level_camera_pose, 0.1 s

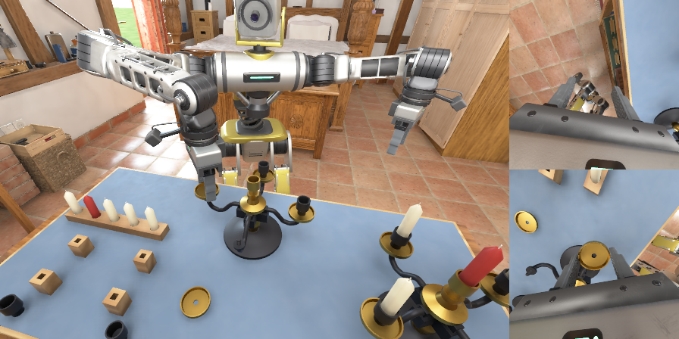R -103 346 408, -1 100 0, -43 0 90, 55. L 395 323 569, 0 100 0, -67 0 -74, 67. Base. Camera 488, 1 59 81, 100 -1 0
R474586352499600500457500590055 L599581392500600500433500426067 B500500500

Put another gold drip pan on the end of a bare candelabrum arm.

R474588352499600500457500590045
